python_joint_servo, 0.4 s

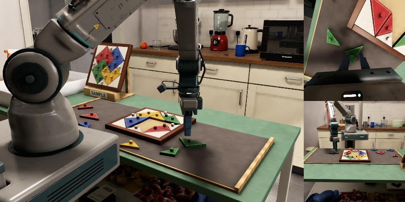R joints 54 45 36 116 -47 35 -102, 466 -191 62, 0 0 -100, 89 46 0, 30. Torso joints 540. Base. Camera -331 -496 423, 84 46 -29, 48 -88 0
arm.servo_j([0.938, 0.778, 0.628, 2.031, -0.826, 0.605, -1.779])
arm.gripper.move(0.030)
torso.move(0.540)
base.move(0.000, 0.000, 0.000)

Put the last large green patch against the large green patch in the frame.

arm.servo_j([0.958, 0.783, 0.619, 2.031, -0.833, 0.598, -1.799])
base.move(0.000, 0.000, 0.001)
